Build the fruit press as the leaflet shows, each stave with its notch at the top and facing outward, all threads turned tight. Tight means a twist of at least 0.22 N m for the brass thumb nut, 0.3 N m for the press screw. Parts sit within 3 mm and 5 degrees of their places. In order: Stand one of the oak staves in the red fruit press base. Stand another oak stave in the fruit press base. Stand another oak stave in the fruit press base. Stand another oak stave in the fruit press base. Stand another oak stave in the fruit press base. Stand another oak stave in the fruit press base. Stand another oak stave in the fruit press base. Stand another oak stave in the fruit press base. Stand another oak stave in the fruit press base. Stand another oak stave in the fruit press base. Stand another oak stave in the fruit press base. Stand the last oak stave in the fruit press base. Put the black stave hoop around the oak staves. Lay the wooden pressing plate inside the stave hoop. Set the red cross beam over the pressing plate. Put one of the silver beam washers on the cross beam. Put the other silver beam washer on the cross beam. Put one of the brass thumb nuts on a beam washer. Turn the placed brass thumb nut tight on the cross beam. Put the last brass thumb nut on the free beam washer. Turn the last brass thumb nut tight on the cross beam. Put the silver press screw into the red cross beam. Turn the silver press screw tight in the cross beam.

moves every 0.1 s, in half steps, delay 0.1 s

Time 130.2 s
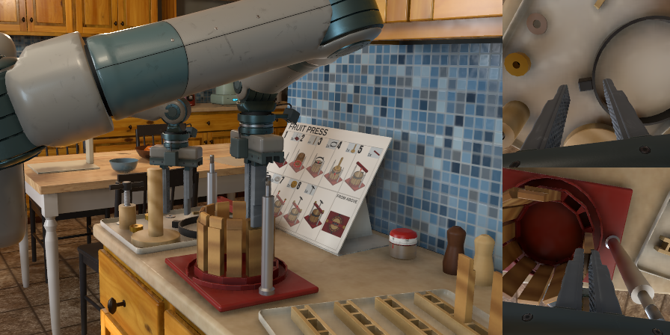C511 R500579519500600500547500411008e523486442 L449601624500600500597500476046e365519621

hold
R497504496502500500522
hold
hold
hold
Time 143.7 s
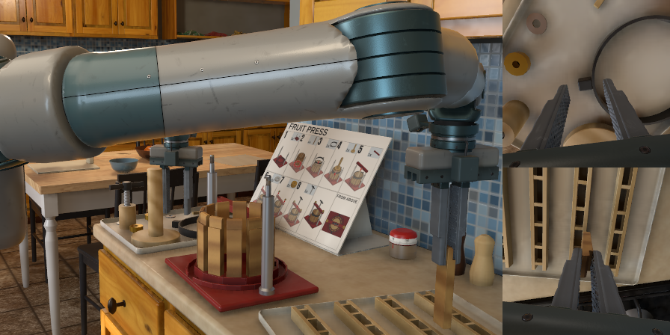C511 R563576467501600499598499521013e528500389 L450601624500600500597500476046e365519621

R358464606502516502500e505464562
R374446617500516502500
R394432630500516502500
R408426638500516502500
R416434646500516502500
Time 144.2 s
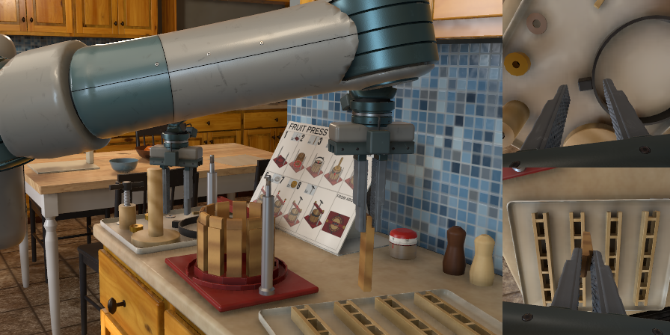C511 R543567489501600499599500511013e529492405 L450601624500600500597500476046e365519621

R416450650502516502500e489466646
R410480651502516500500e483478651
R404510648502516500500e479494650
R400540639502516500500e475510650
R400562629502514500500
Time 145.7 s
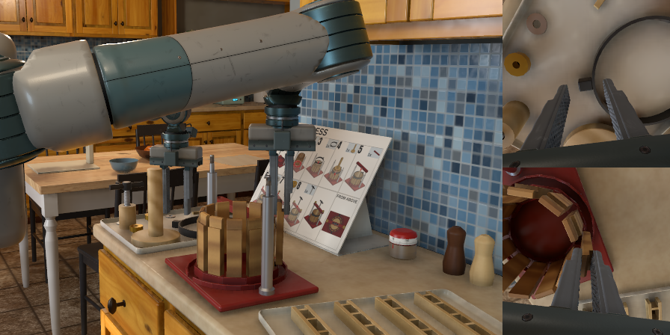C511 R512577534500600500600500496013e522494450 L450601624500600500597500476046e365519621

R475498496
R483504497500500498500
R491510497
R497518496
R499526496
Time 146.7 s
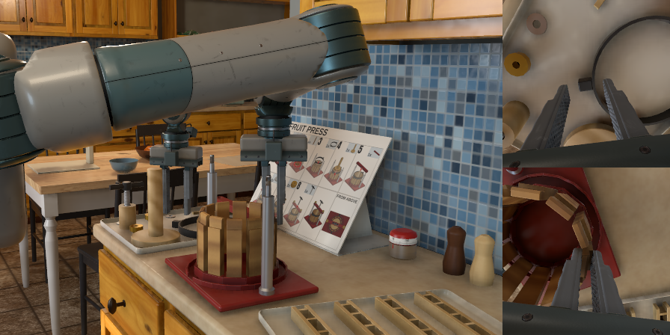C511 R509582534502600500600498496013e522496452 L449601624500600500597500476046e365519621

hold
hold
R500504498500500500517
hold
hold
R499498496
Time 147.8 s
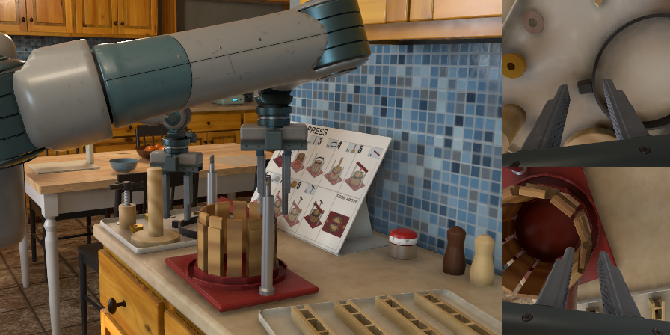C511 R511570532501600500600499502044e522491449 L450607624500600500597500476046e366521621

R541390410500460500500e516450404 L499516496
R548406380500454500500e520460381 L499506496500500500460
R551424359500452500500e521472364 L499500496500500500460
R549446348498452502500e521490352 L499498496500500500468
R545462338498452502500e516502347
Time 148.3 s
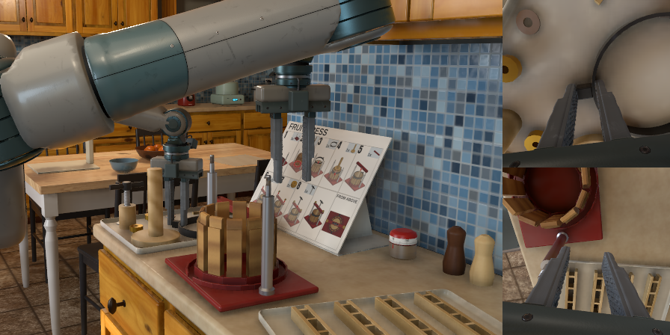C511 R520554509501600501595499532044e526483426 L450609624500600500597500476025e366522621

R541474335498452502500e511514342
R536478331498452500500e503518339
R531480328498452500500e493520341 L499476496
R527480327498452500500e483522341 L501440494500498500500
R523478328498450500500e473524344 L507398485502494500500
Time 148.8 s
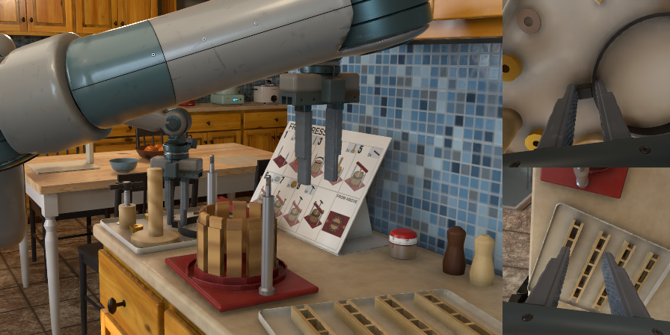C511 R527549476501600501580499560044e526486393 L450605623499600500597501477025e366521621

R519472326498450500500 L515364467502488498500
R518466335498454500500 L521346448500482498500
R521464350498460500500 L530346428500478498500
R518468383496470501500 L538354412500476498500e546440494
R512480427 L544366401500476498500
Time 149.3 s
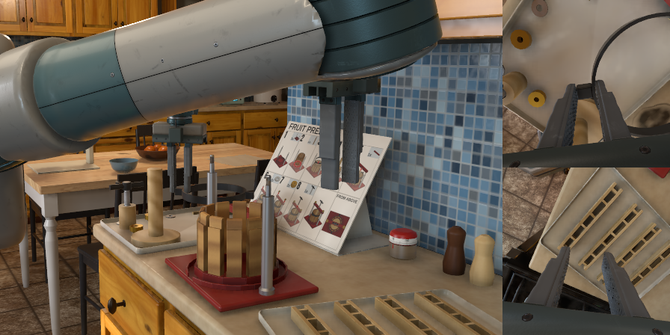C511 R531544449501600501561498579044e518491366 L454580614499600501599501488025e369511621

L550374390498476498500
L553382383498476498500
L556388379498476498500
R498498498500500500500 L558390376500476498500e597438471
L557398370500476498500e597432465
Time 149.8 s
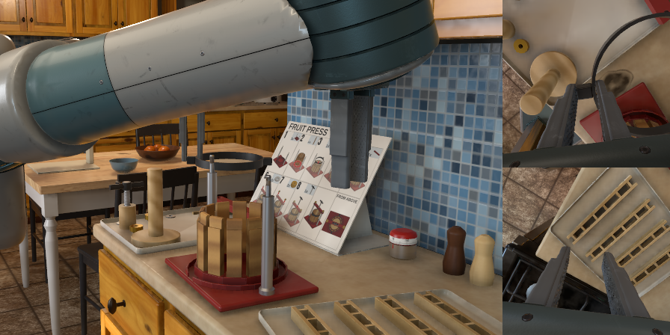C511 R531543445500600500558500581044e517492363 L465557592499600500600501505025e385500618

L552406363500476498500e598432459
L542422353500476498500e594438455
L530442345500476498500e591446452
L517464337500476498500e589454450
L506486333500476498500e587462449
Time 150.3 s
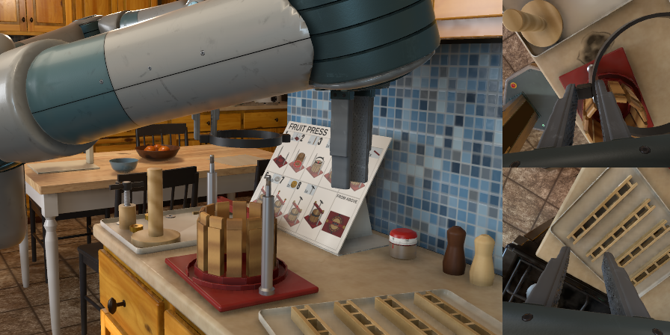C511 R532543445500600500558500581044e517492363 L473543564499600501598501521025e403487609

L498510332500476498500e587474449
L490534335498476498500e587488449
L488564350498476498500e585504451
L486594371498476498500e582526456
L487614403498478498500e571544465
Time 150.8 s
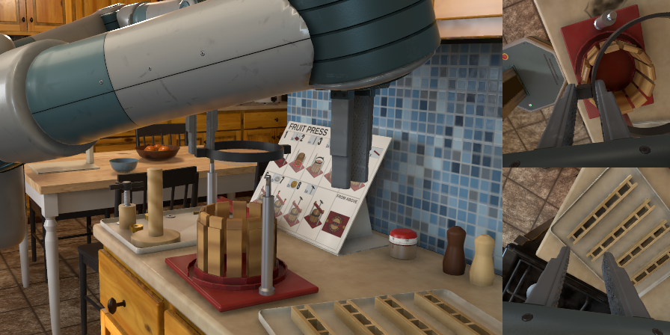C511 R532543445500600500558500581044e517492363 L473551533499600501593501537025e420484599

L489622435498480498500e553558481
L492604465498486498500
R496498501 L493566483
L495530495499496496500
hold
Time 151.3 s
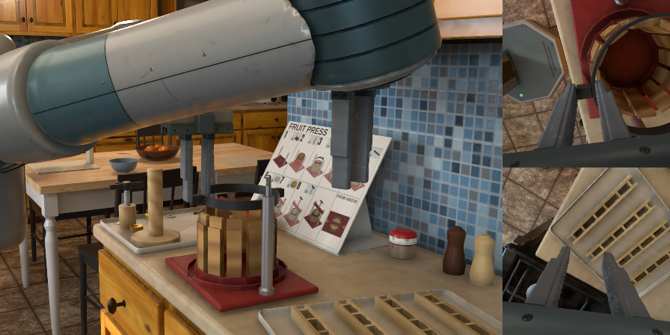C511 R532543445500600500558500581044e517492363 L472569524499600500589501546025e428493596

hold
hold
L498498500502500498500
hold
L498496500
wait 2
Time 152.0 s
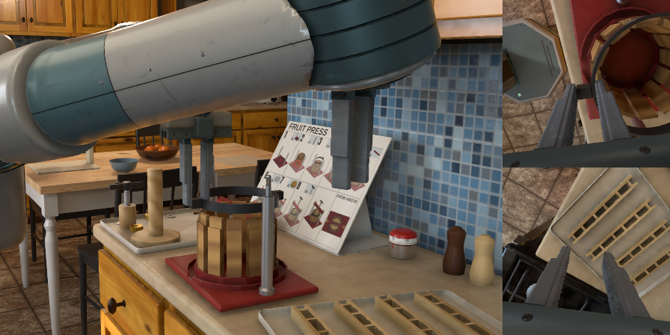C511 R532543445500600500558500581044e517492363 L472569524499600500589501546025e428493596

R494496503 L497494505502500498500
hold
R494496503
L496496503
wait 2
L496500501500500500500
L496504503498500502500
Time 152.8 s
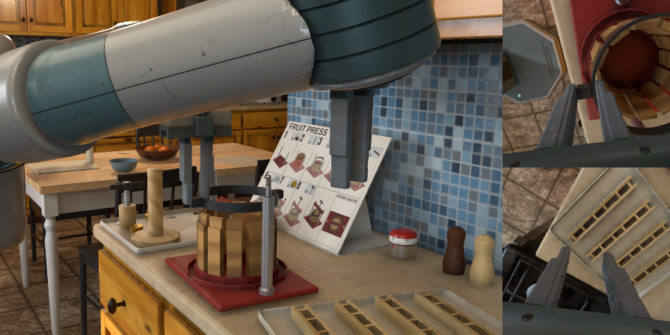C511 R531543445500600500558500581044e517492363 L471569525499600500589501546025e427493596

L496510503497500505500
L496512503497500505500
L496512501497500507500
L498512500497500507500
L498508500497500507500
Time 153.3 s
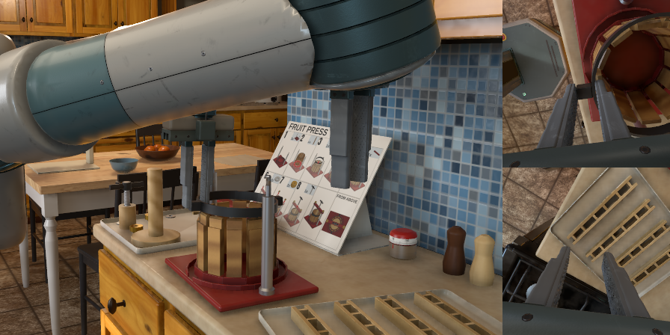C511 R531543445500600500558500581044e517492363 L471572525495600498589506546025e428496597

L498506500
hold
hold
hold
hold
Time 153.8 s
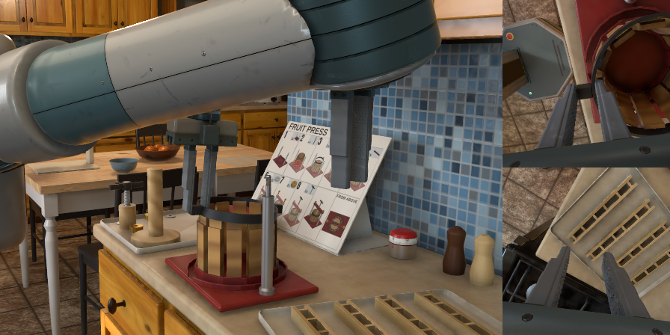C511 R531543445500600500558500581044e517492363 L471573525492600497588509546025e428497596

hold
hold
L498498502
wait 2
L498500500
L498502500
hold
L498502500500500500515
L498500500498500500511
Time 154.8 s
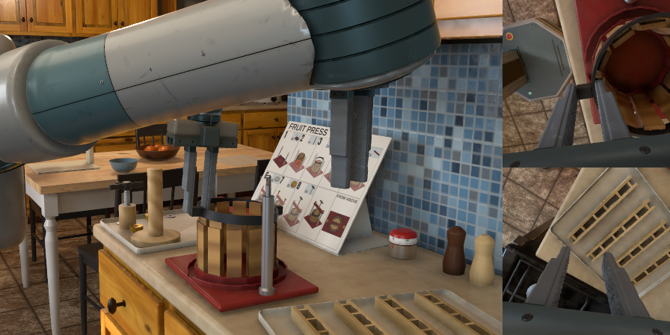C511 R531543445500600500558500581044e517492363 L471574525491600496588509546033e429498597

hold
hold
L496494503500500500528
L493464507
L489430518502498498500
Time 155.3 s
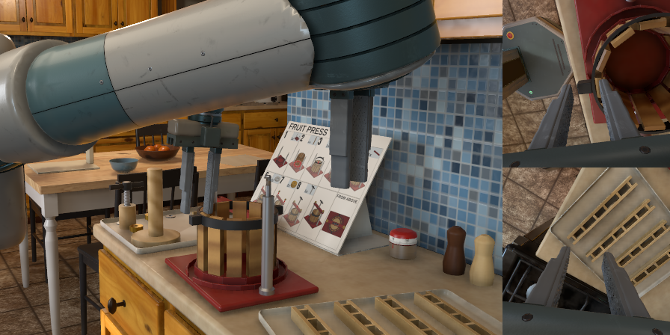C511 R531543445500600500558500581044e517492363 L471574525491600496588510546054e428498597

L474402549
L455392583503500495500e410442546
L439400616503500493500e377454564
L431416640503500493500e358470569
L425438653503500493500e344492571
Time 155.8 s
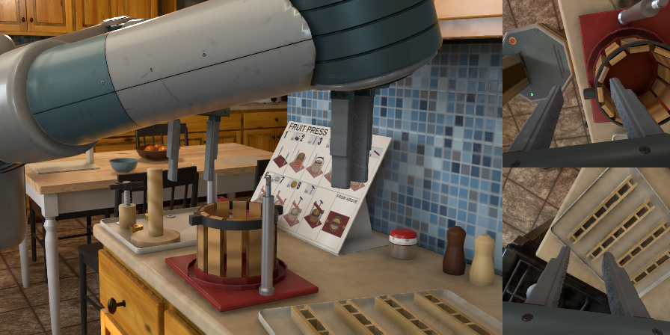C511 R531543445500600500558500581044e517491363 L465556538494600497588506546064e410488606

L422456662503500495500e341506564
L421478666505500495500
L421498666505500495500
L421524664505500495500
L424546657
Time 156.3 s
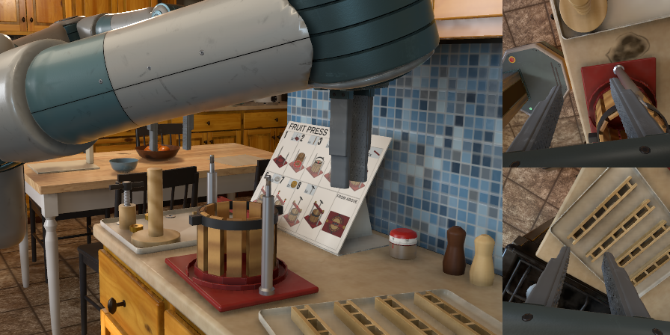C511 R531543445500600500558500581044e517492363 L450551573499600499589501546064e378493618

L434566633
L447574603e413548511
L466558563e448530505
L483534531e474514502
Le494506501
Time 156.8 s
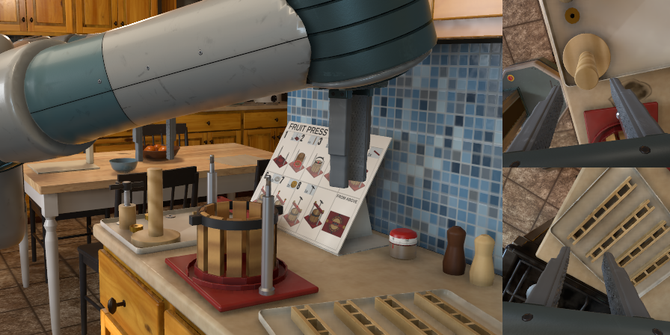C511 R531543446500600500558500581044e517492363 L440562592500600500589500546064e361502620

hold
hold
hold
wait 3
L499498496
hold
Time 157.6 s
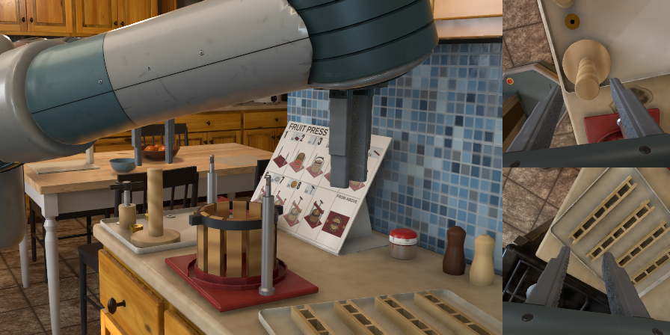C511 R531543445500600500558500581044e517492363 L440563592500600500589500546064e360502620

hold
hold
hold
L500518498
L500538498
L500556500
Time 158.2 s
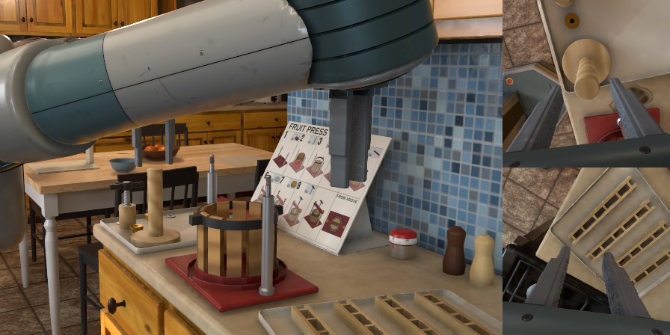C511 R531543445500600500558500581044e517492363 L441566592499600500589500546064e361503621

L500560500
L498552500
L498540498500500498460
L498522498500500498460
L498510498500500498460
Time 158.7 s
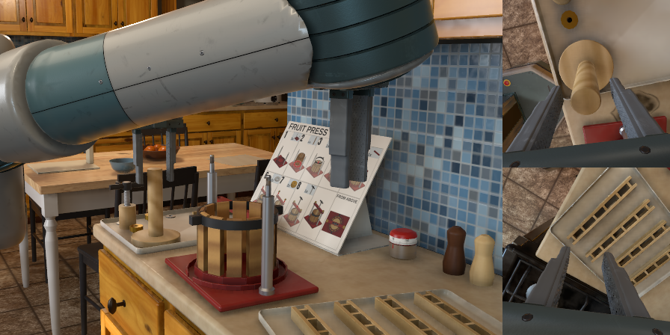C511 R531543446500600500558500581044e517492363 L441574592500600500589500546035e361507621

L498502498500500500465
L498498498
L499472496
L501438492
L509398472
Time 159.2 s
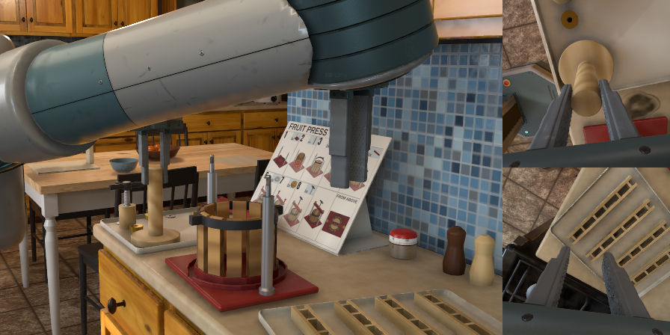C511 R531543446500600500558500581044e517492363 L441572592499600500589501546035e361507621

L517374448e543440493
L529372418e571426486
L539380394e588420481
L545396374
L548406366
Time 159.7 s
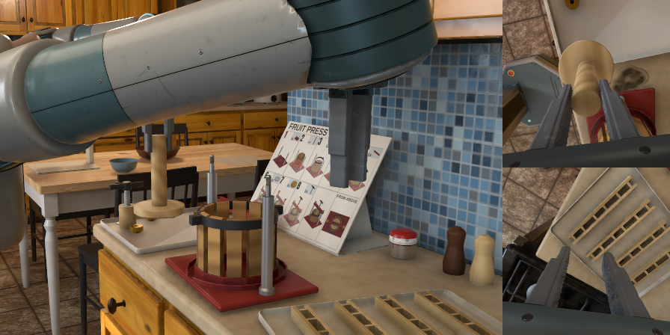C511 R531543445500600500558500581044e517492363 L447549577500600500589500547035e374493618

L551414361
L555418361e621422449
L566424365e627424438
L584432374e630428427
L607446390
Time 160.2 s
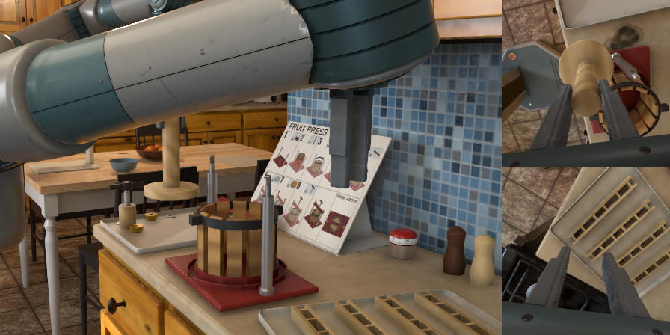C511 R531542445500600500558500581044e517491363 L459534551499600500589500546035e398478608

L626466407
L640488427
L641508445
L618530464
L585542477e568524460
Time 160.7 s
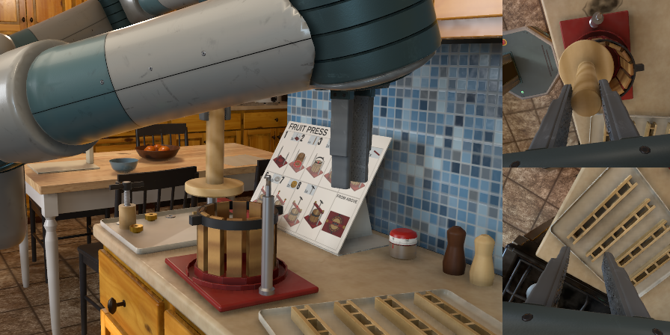C511 R532543445500600500558500581044e517491363 L487533536499600500589501546035e423475593

L547534490
L520520497
L504506501
hold
hold
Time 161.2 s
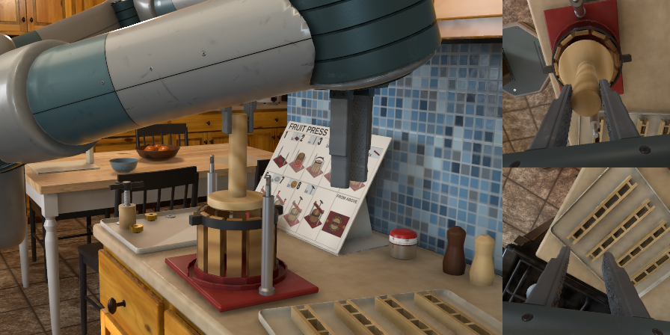C511 R531543445500600500558500581044e517491363 L491536535500600500589500546035e427477590

hold
hold
hold
L494496503
hold
L494496503
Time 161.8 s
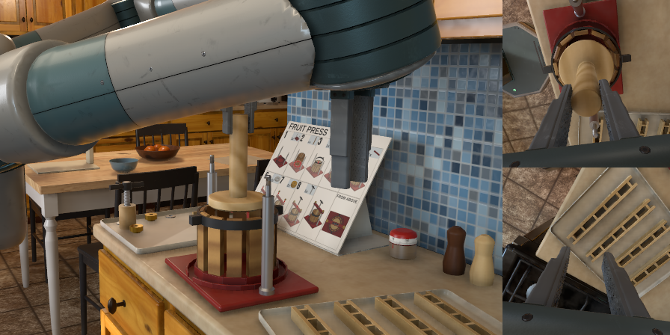C511 R531543445500600500558500581044e517492363 L491536535500600500589500546035e427477590

hold
hold
L496498501
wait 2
L496504501
L496512501
L496530503
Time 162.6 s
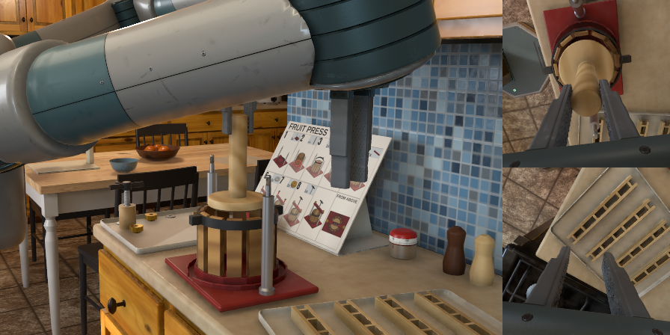C511 R531543445500600500558500581044e517492363 L491537535500600500589500546035e427478590

L496548503
L496574501
L496594501
L496608501e513560514
L496614501e514564512
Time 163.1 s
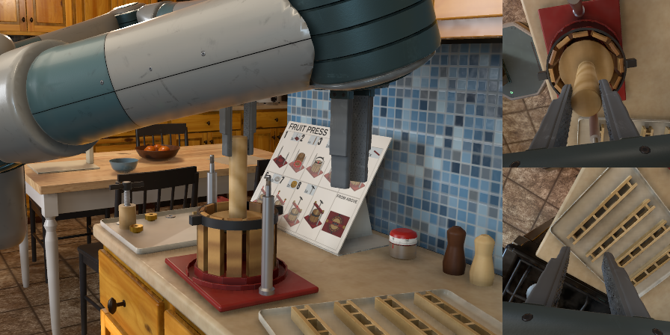C511 R531543445500600500558500581044e517492363 L491552535500600500589500546035e429486593

L496606501e512558510
L496592501e510552509
L496566501
L496546499
L496526501
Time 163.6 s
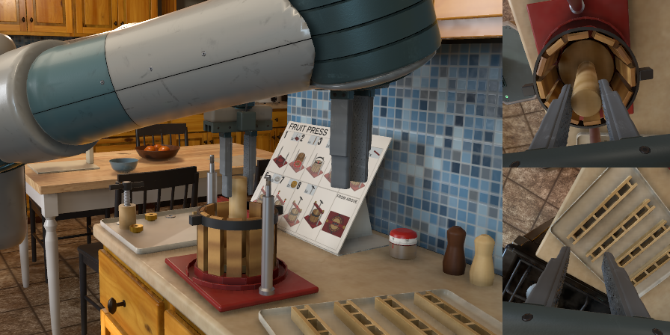C511 R531543445500600500558500581044e517492363 L491569535500600500589500546035e430495594

L496516501
hold
hold
hold
L496502501500500500523
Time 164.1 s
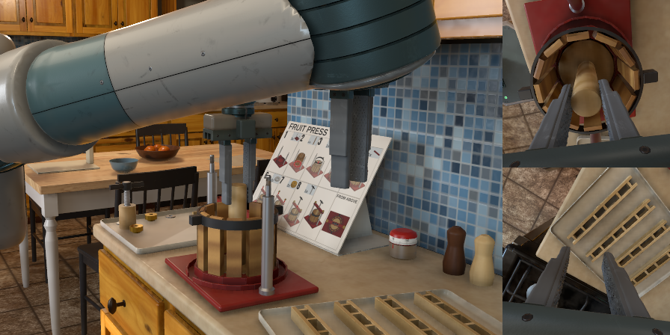C511 R531543445500600500558500581044e517492363 L491571535500600500589500546035e430496595

hold
hold
hold
L496478501
L498440500
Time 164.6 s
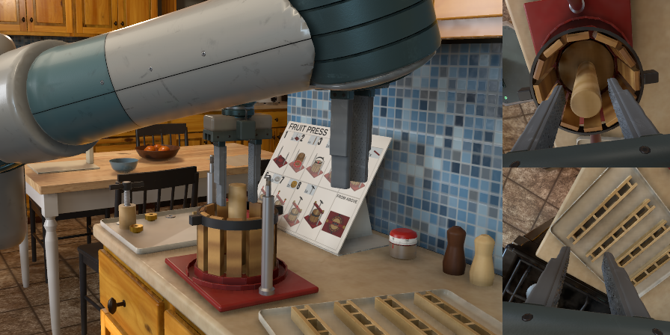C511 R531543445500600500558500581044e517492363 L491572535499600500589500546058e430496595

L491412508
L481400521500500498497
L460410551e444456530
L436428590e413468551
L426454626500498500500e392488567
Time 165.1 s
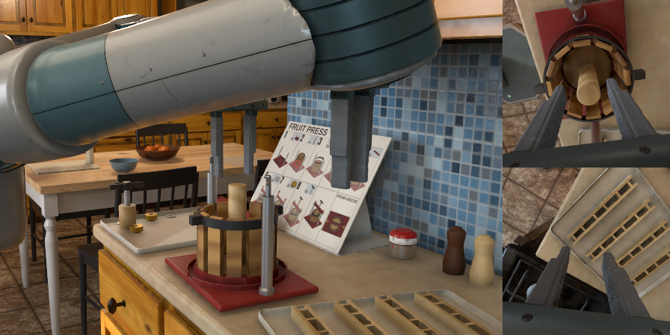C511 R531543445500600500558500581044e517491363 L487555542501600500589499546055e423488598

L424484651e377512576
L439514663500496502500e388530568
L457542666
L479562664
L498574665500496500500
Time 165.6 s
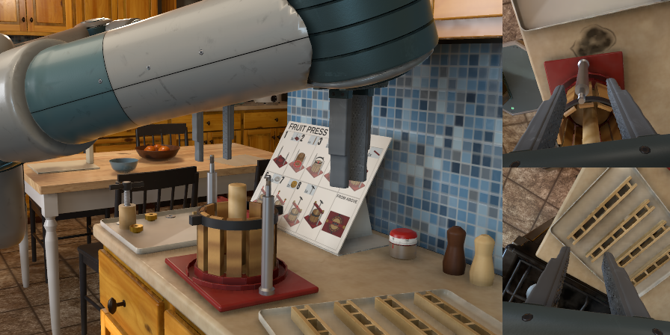C511 R531543445500600500558500581044e517492363 L477558572500600500588500548055e401493612

L512578664
L522578665502496500500e482550515
L528574666e499542506
L532572665504496499500
L535570667
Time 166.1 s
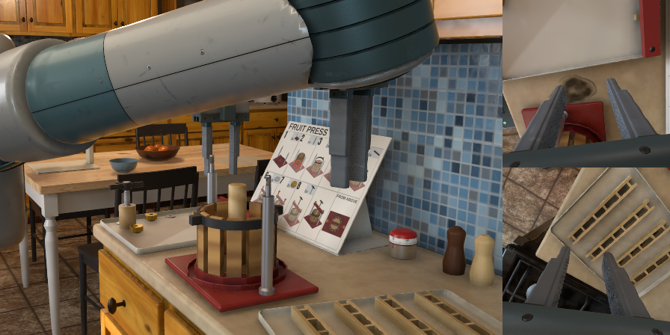C511 R531543445500600500558500581044e517492363 L481573604499600499587501550055e396503615

L537568666
L536572662504496497500
L535576658
L531584643
L526590613e583558461
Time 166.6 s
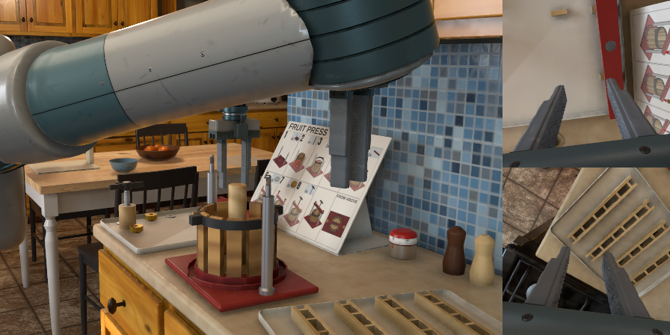C511 R531543446500600500558500581044e517492363 L488589638500600499586501552055e406513612

L517582578e571552465
Re503494504 L511556543e550534473
hold
L501510506
hold
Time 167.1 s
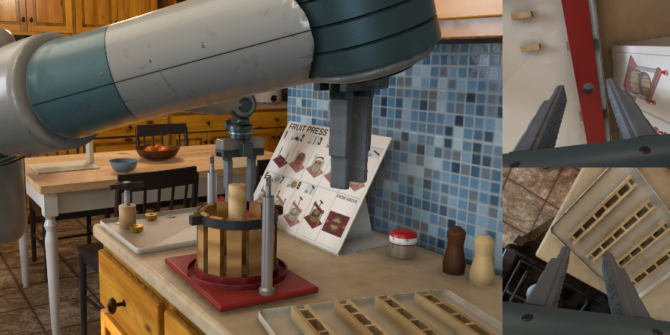C511 R531543445500600500558500581044e517491363 L490598646500600500586500552055e414520608

hold
L500500498500500500500
hold
hold
hold
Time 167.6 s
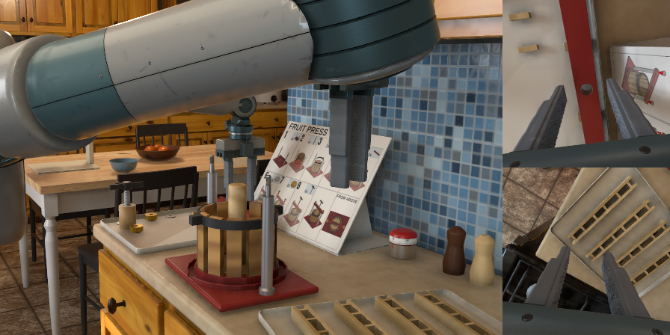C511 R531543445500600500558500581044e517491363 L491598646500600500586500552055e414520608

L499518494
L501538494
L501544494
L499536496
L498522498
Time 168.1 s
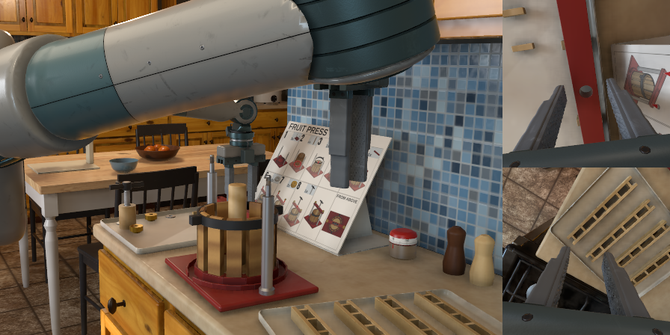C511 R531543445500600500558500581044e517491363 L491605645500600500586500552055e415523607

L496510499500498500460
L496502499500500500460
L496500499500500500460
L498500498500500500469
L497494496
